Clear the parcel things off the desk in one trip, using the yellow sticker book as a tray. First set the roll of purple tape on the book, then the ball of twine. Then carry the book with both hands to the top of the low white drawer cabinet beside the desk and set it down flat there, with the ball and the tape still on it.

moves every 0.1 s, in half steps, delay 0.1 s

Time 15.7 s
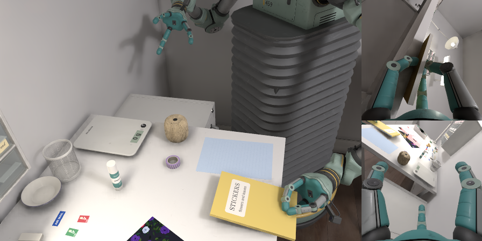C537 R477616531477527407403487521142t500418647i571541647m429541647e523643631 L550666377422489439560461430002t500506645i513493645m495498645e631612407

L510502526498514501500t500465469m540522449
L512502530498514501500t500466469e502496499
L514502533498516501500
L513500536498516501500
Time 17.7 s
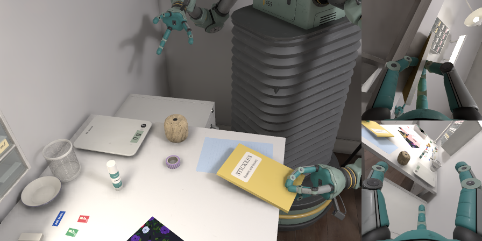C537 R476616531477527407403488521142t500418647i571541647m429541647e523643631 L555666394405484474530458414001t500506644i513492645m495498645e635608407

L499490503492502475500t500473479i464521467m534519464
L502494504496500482500t500490494i485509492m514508491
Lt500501500i500500501m499500500
Lt500502500i501499500m498499500
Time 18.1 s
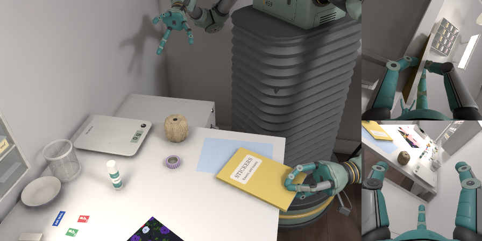C537 R476616531477527407403487521142t500418647i571541647m429541647e523643631 L555665394403498477521450416002t500506644i513492645m495498645e638600405

Lt500502499i502498499m498498499
L500498500t500503499i502498499m497498499
Lt500515501i511493500m486490501
Lt500522501i514492501m479486501
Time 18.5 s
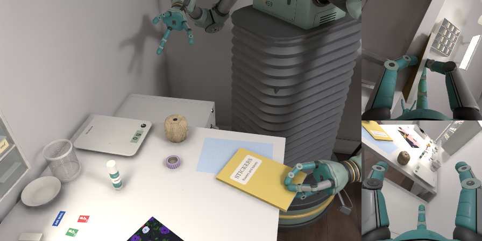C537 R476616531477527407403488521142t500418647i571541647m429541647e523643631 L555665395403499477521450416009t500510644i516491645m492497645e638600405

Lt500522501i510495501m483488501
Lt500509501i503499501m492495501
Lt500500501i499501500
Li498501500
